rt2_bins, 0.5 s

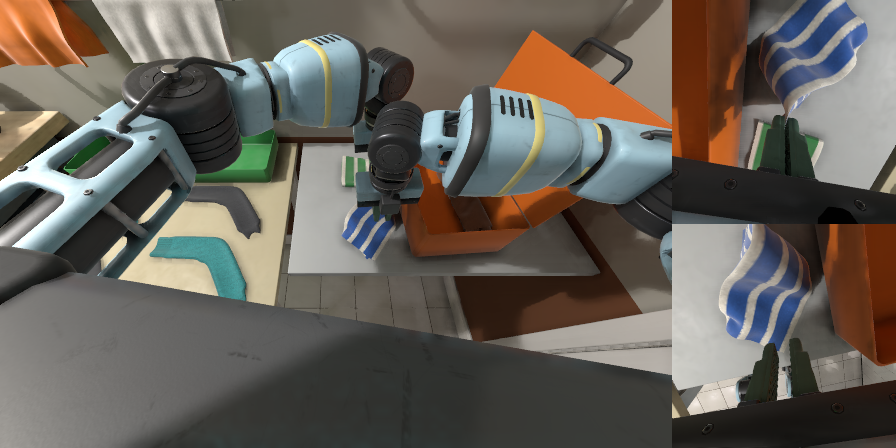R 472 -43 905, 10 -7 -99, 18 -98 9, 13. L 597 -23 913, -4 -9 -100, -17 98 -8, 2. Base. Head 9 57. Camera 179 11 1307, 53 9 -84, 16 -99 0

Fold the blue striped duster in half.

0 112 147 127 117 100 119 198 129 135 143 123 97 118 255 128 128 128 128 128
